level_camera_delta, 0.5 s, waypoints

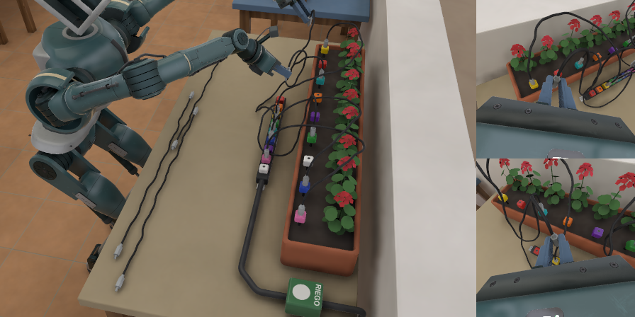R 142 791 1176, 73 64 24, 39 -10 -91, 13. L 233 747 1430, 57 63 -52, -73 11 -67, 13. Base. Camera 1000, 0 70 71, 100 0 0

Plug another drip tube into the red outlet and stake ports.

R495585574519513481487 L541549448476488492487 B500500500
